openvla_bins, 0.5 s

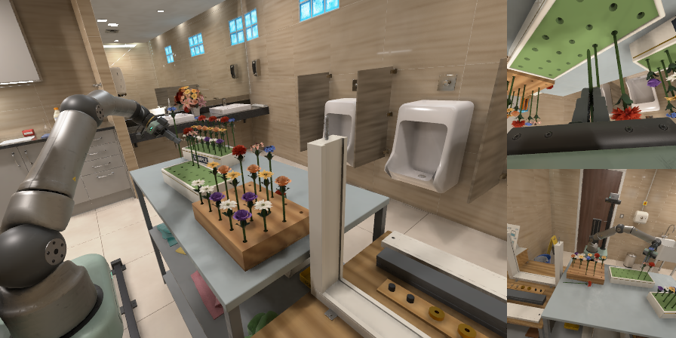R -333 -125 1070, 80 57 21, 1 -36 93, 5. Base. Camera 566, -10 -93 -35

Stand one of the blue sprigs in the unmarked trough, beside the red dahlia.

129 131 203 121 69 102 0 128 128 128
